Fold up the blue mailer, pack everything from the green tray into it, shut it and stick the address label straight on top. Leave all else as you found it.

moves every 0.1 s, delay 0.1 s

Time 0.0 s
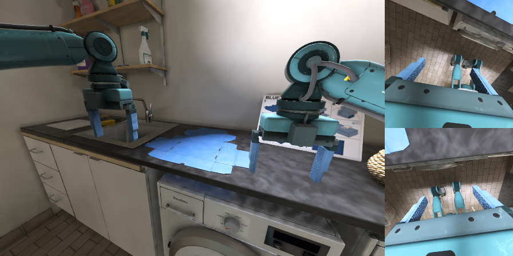C517 R548546312500600499596500471110e603524271 L445535337500600500596500473110e398496281 E515517

hold
R500499500 L500499500
R500495500e500495500 L500495500e500495500
R500489500e500489500 L500489500e500489500
R500484500e500483500 L500484500e500483500
R500480500e500480500 L500480500e500480500
R500476500e499477500 L500476500e501478500
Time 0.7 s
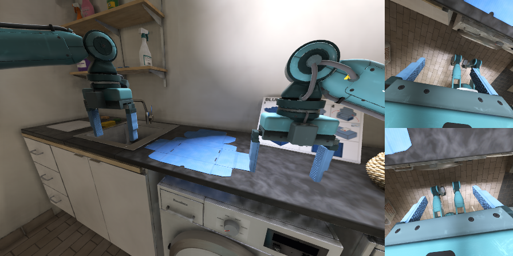C517 R548546312500600499596500472110e603524271 L445534337500600500596500472110e398496281 E515517

R500474500e499477500 L500474500e502477500
R500476500e499478500 L500476500e501478500
R500478500e500478500 L500478500e500478500
R500479500e500478500 L500479500e500479500
R500478500e500479500 L500478500e500479500
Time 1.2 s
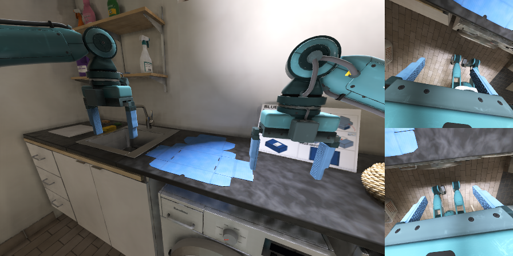C517 R548545312500600499596500472110e602523271 L445533337500600500596500472110e398496280 E515517

R500479500e500480500 L500479500e500479500
R500479500e500479500 L500479500e500479500
R500480500e500480500 L500481500e500479500
R500479500e500479500 L500479500e500479500
R500480500e500479500 L500480500e499479500
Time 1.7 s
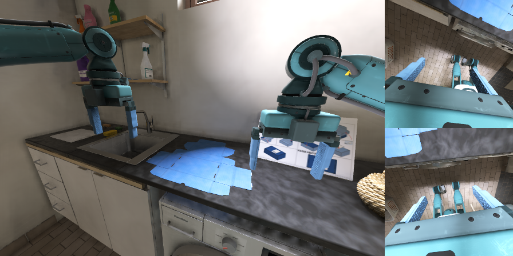C517 R548544312500600499596500472110e602523271 L445533337500600500596500473110e399496280 E515517

R500479500e500478500 L500479500e499479500
R500479500e500479500 L500479500e500479500
R500479500e500479500 L500479500e500479500
R500478500e500478500 L500478500e500478500
R500479500e500478500 L500478500e500478500
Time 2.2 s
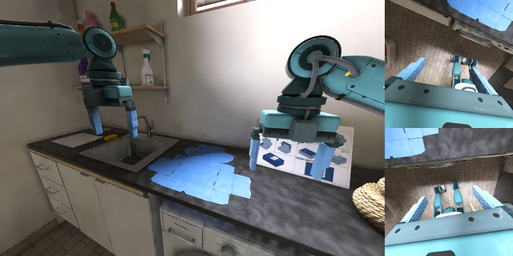C517 R548545312500600499596500471110e602523271 L445533337500600500596500472110e398496281 E515517

R500478500e500478500 L500478500e500478500
R500479500e500479500 L500479500e500479500
R500479500e500479500 L500480500e500479500
R500482500e501480500 L500482500e499480500
R500486500e502483500 L500486500e498482500
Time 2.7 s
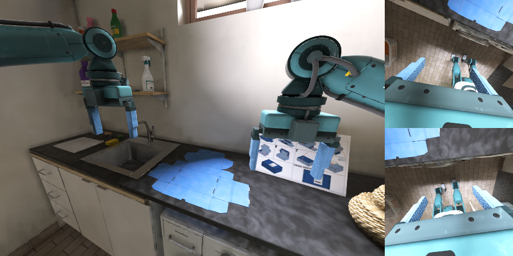C517 R548545312500600499596500471110e602523271 L445533337500600500596500473110e398496281 E515517

R500492500e502489500 L500491500e498488500
hold
hold
hold
hold
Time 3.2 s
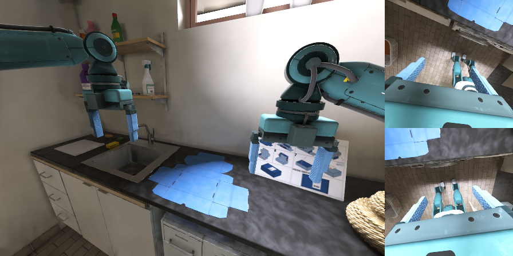C517 R548547312500600499596500472110e603524271 L445535337500600500596500473110e398496281 E515517

hold
R500499500 E497501
E481504
E451510
E416517
E386523
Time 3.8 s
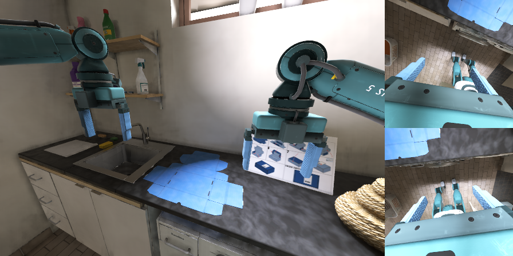C518 R542546315500600499598500478110e600524278 L438534333500600500598500479110e395496274 E511518

E368527
E364528
E375525
E401520
E438513
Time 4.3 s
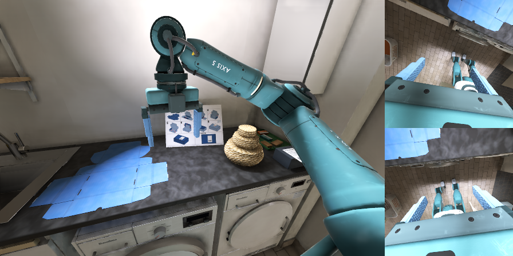C525 R481543325500600499591500541110e549521330 L387532276500600499591500542110e388493203 E474525

hold
hold
hold
hold
hold
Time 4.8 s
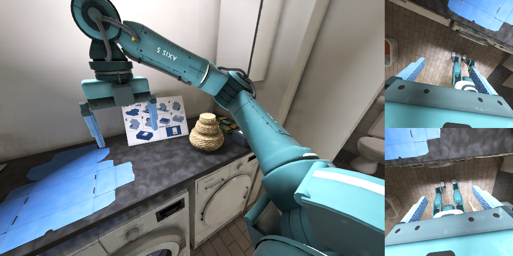C528 R461542319500600499580500560110e526520339 L379531251500600499580500561110e396492180 E462528

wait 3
L498500499501499501500
L496500498502498502500
L494500497502496503500
L492501496503495504500
L489501495504494505500e504501489
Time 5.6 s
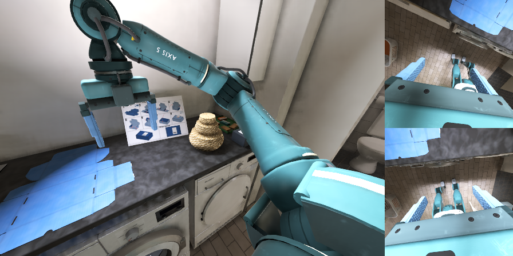C528 R461542319500600499580500560110e526520339 L377531251497600502577501564110e396493178 E462528

L488501495505493506500e505501487
L486500494506492508500e504502485
L485500493507492508500e504505482
L483500493509491508500e504506481
L482501493510490509500e505508480
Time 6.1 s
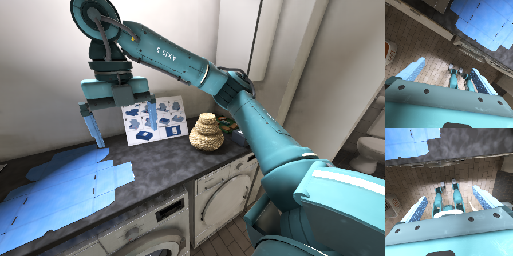C528 R461542319500600499580500560110e526520339 L370531248484598512568503574110e397494171 E462528

L482500493511490510500e505510478
L482500493511491510500e504512478
L482499494513491510500e504513477
L483499496515492510500e504515477
L485499498516493510500e503518477
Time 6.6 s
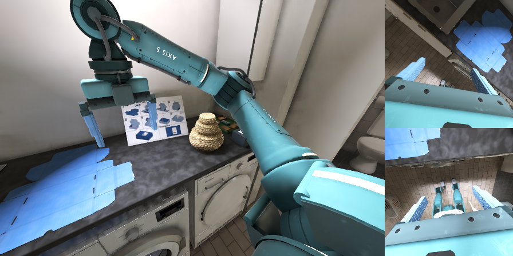C528 R461542319500600499580500560110e526520339 L360531244464589528554495584110e400500160 E462528

L488498501517494509500e502520479
L491497505519495509500e502522480
L495495509520498509500e501524481
L499491515521502511500e498527483
L499483525521510518500e494530487
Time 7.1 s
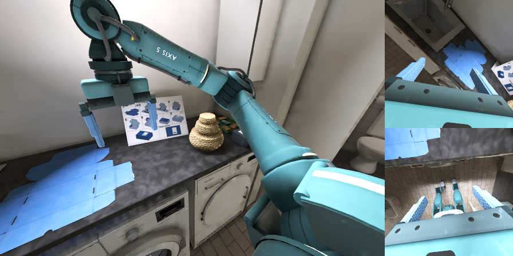C528 R461542319500600499580500560110e526520339 L355529247448568552550475583110e400510148 E462528

L498474533517518528500e489529494
L498467536511523538500e486526501
L500464535505524545500
L505464532502522551500
L513465529501520555500
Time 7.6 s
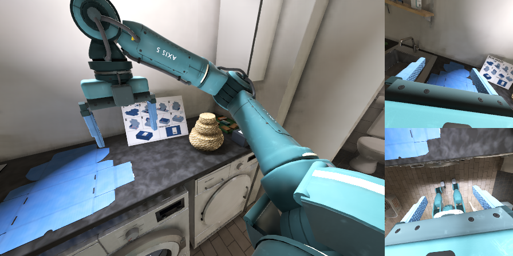C528 R461542319500600499580500560110e526520339 L355514264448519583585502553110e395524146 E462528

L522469526500519558500
L530475522501517560500
L537482518502515561500
L542491514503513560500
L546501510503512561500
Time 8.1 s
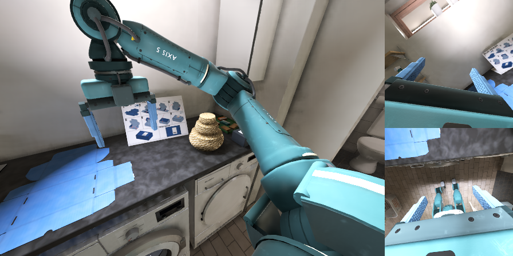C528 R461542319500600499580500560110e526520339 L370501276483476596550582530110e388536151 E462528

L549512508504510561500
L550521506505509561500
L550529504506509560500
L548537503506509559500e493513510
L545543503506510558500e493511512
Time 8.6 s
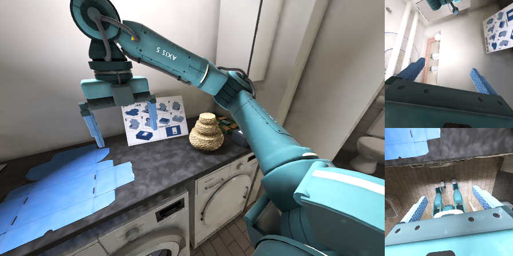C528 R461542319500600499580500560110e526520339 L396511279532475591455581538110e383548157 E462528

L541548501506511557500e494511512
L535554500506513555500e493511514
L529557499507514553500e494509514
L523558498507516553500e493508516
L516558497506517551500e494507515
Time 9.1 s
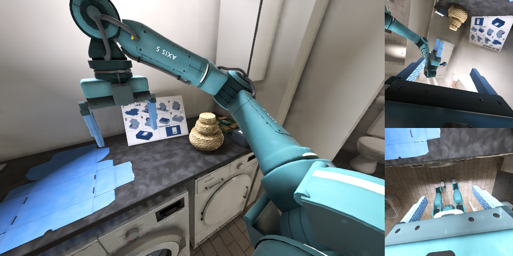C528 R461542319500600499580500560110e526520339 L416538279561512579421504561110e380553163 E462528

L509557497505518549500e493505516
L502556496504519547500e494503516
L496552495503519546500e494503515
L490546495501519543500e494502514
L485542495500519541500e495501517
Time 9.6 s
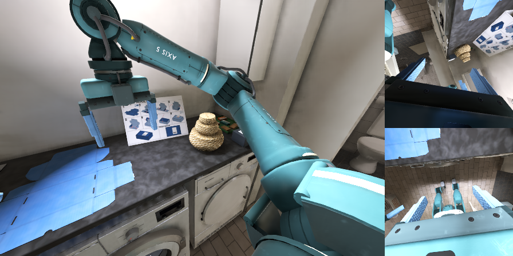C528 R461542319500600499580500560110e526519339 L418567276554558561471445578110e377556171 E462528

L481536496499519539500e495500516
L479532496498518536500e495499513
L477526496498517534500e496498512
L476520497497516531500e497498514
L475515497496514529500e497498513
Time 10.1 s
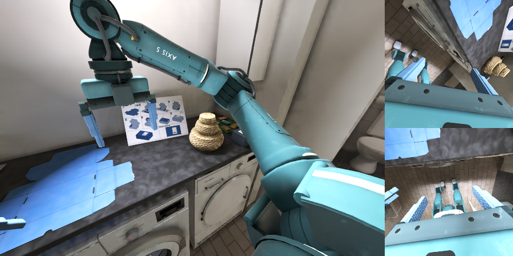C528 R461542319500600499580500560110e526520339 L407584274523586546537448577110e374556178 E462528

L476511498495513527500e496498511
L477508498495511524500e497498510
L479505499496510521500e498497508
L482503499496509519500
L484500499496507517500
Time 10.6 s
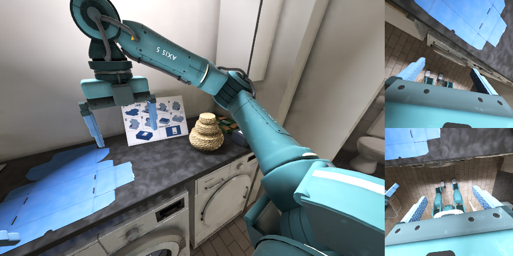C528 R461542319500600499580500560110e526520339 L395589273493592538570478568110e373555184 E462528

L486499499496506514500
L488499499496505511500
L491499499497504508500
L494499500498502506500
L496500500499501504500
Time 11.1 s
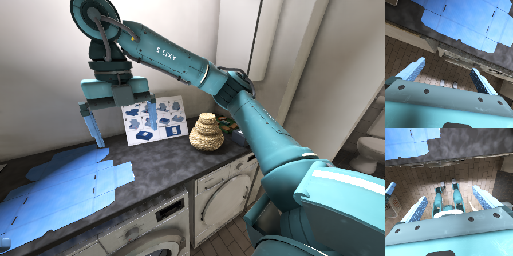C528 R461542319500600499580500560110e526520339 L389588273477591534579498561110e372554187 E462528

hold
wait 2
B501501500
B503505498
L500500500 B507511495
B512517491
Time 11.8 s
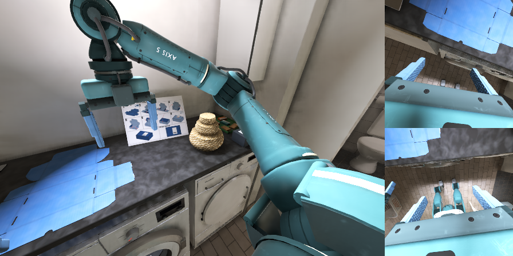C528 R461542319500600499580500560110e526520339 L388588273474591534579500561110e372554188 E462528

B517523488
B521528486
B523533485
B524535484
B525535483
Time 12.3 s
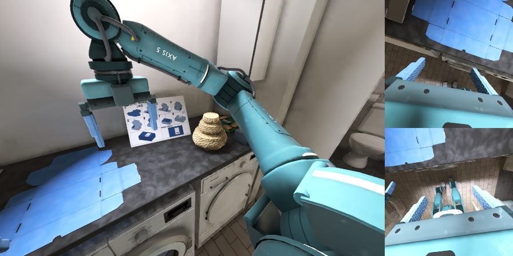C528 R461542319500600499580500560110e526520339 L388588273474591533579500561110e372554188 E462528

B526535482
B525534483
B522531485
B519527487
B515522489
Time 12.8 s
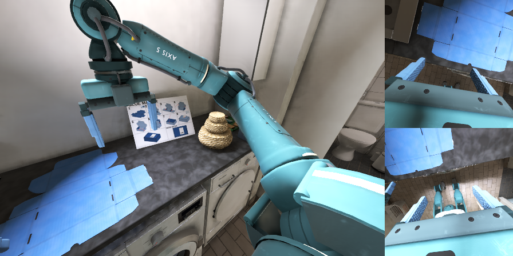C528 R461542319501600499580500560110e526520339 L388588273475591533579500561110e373554188 E462528

B511516492
B507510495
hold
hold
hold
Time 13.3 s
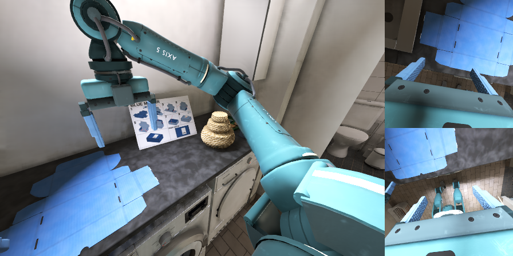C528 R461542319501600499580500560110e526520339 L388588273475591534579500561110e373554188 E462528

hold
hold
hold
hold
hold
E510506
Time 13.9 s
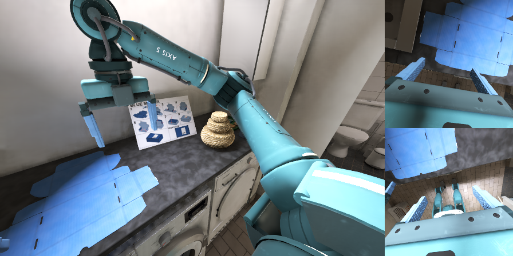C528 R461542319500600499580500560110e526520339 L388588273474591534579500561110e372554188 E462528

E535522
E567543
E593559
E601564
E586554
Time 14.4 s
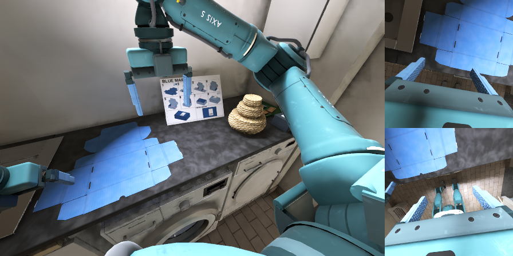C538 R486538327500600499593500536110e555516328 L405585302484591539593500537110e366550224 E478538

E555535
hold
hold
hold
hold
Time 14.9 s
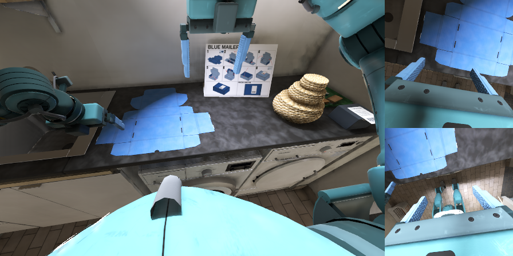C547 R511535328500600499599500512110e577513313 L425581324494591542599500513110e369547258 E492547

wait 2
R510515503504500501482e518498493
R521530507508500501463e536496484
R527537509510500501500e541497480
R526537509510500502460e537505482
R525536508509500502463
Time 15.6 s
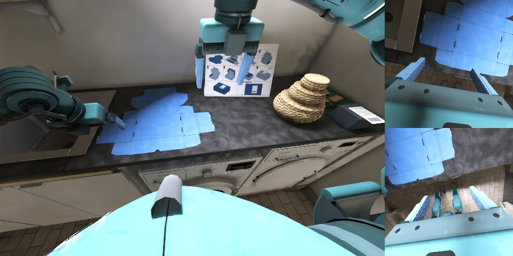C547 R518545330499600509599500512092e588512307 L425581324495591542599500513110e369547258 E492547

R525536509509500502460
R525536509510500501462
R525536509510500501460
R525535509510500502462
R525535509510500502460
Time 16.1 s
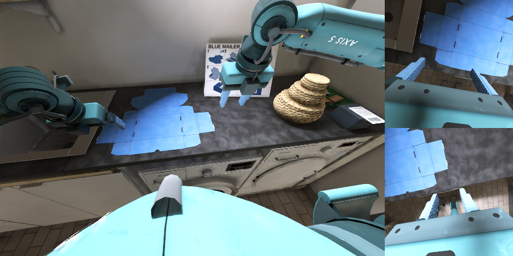C547 R531565335497596526599500512047e605522299 L425581324495591542599500513110e369547258 E492547

R525535509510500501462
R523532508509499501500
R515520505506499501500
R506507501
R500501500
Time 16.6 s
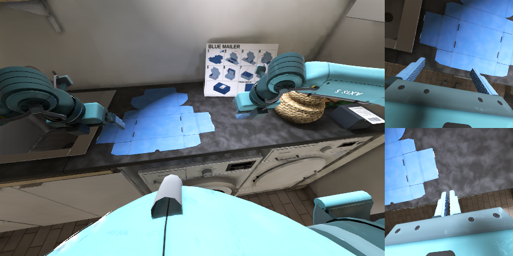C547 R543581339494591541599500513002e617533288 L425581324495591542599500513110e369547258 E492547

hold
R499501501 L499501500500500500485
R491507502498501500500e492495510 L495506502498500500500
R482514503495501500500e483496520 L490512504496500499476
R477516504494500499500 L488516505494500499500
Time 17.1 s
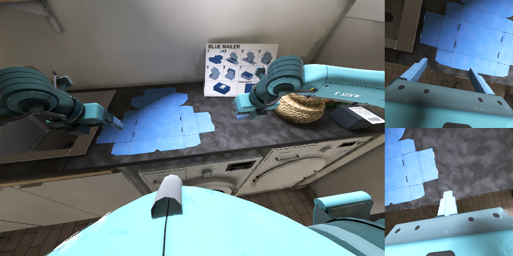C547 R542583339495591541599500513000e615532290 L424582325494591541599500513095e368547258 E492547

R477518504493500499500 L487516505494500499479
R477517504493500500500 L488515505495500499500
R477517503494500500500 L488515505495500499479
R477517503494500500500 L488515504495501499500
R478517504494500500500 L488514505495501499479
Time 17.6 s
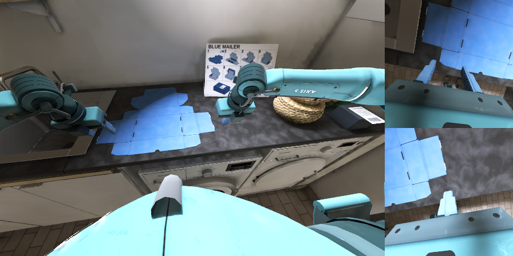C547 R530592342496595530599501512000e604533302 L418591327496595531599500513057e368549257 E492547

R478517504494499500500 L488515505495500499500
R478517504494499499500 L488515505495500499479
R478518504494500499500 L488516505495500499500
R479519503494500500500 L488516505495500499480
R483522503495500500500 L488519504495500499500
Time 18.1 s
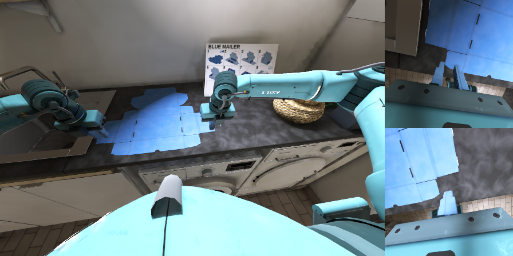C547 R518601344497598519599501512000e592537311 L412599330498597522599499512021e369551257 E492547

R487525502497500500500 L489523504495500499488
R492527501498500500500 L491532504496500499500
R497526500 L494537503497500499500
R500517501 L497526501
L499510500
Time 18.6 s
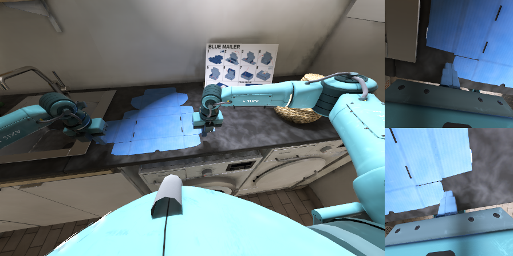C547 R513613345497599513599501512000e585544314 L407611331500599515599498512000e370555258 E492547

L500500500
hold
hold
hold
R500506500 L500506500
R500512500 L499513500
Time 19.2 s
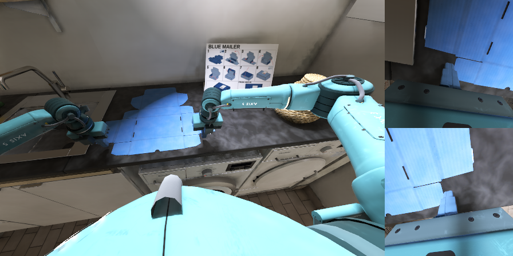C547 R513616345497599513599502512000e585545314 L407616332500599514599498512000e370556258 E492547

R500516500 L499516500
R500514500 L498514501
R500509499 L499509500
hold
hold
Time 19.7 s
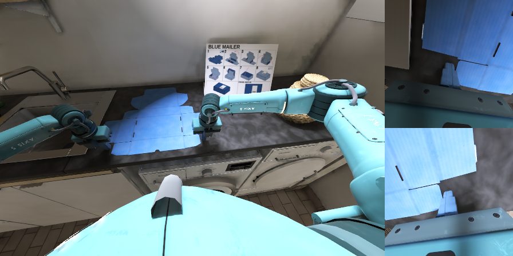C547 R513621345497599514599501512000e584547315 L406621332500599514599498512000e371558259 E492547

L500504499
R499504500 L501504500
R494503499 L506503500
R488502498 L512502501
R488499498500500502500 L512499501
R494495497500500503500 L510496500500501497500
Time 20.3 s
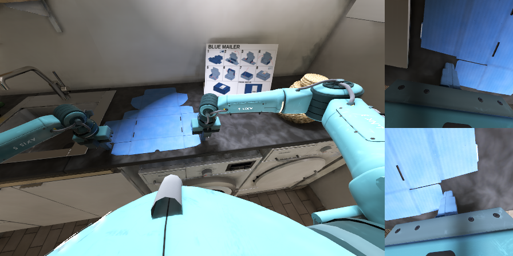C547 R511621345498599514599500512000e582547315 L408621332499599514599499512000e371558259 E492547

R507495492 L516495493
R518496485 L527496486
R525498481 L534499482
R526498480e531493485 L535500482
R525499481 L534500482
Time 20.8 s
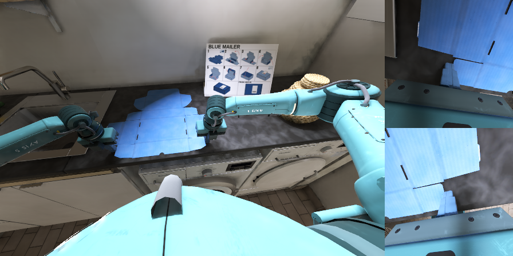C547 R516620341497599514599501512000e590546312 L414620328500599514599498512000e372559259 E492547

R525499481499499502500 L534499481
R525499480 L534499481
R523499481 L532500482
R514499488 L522500488
hold
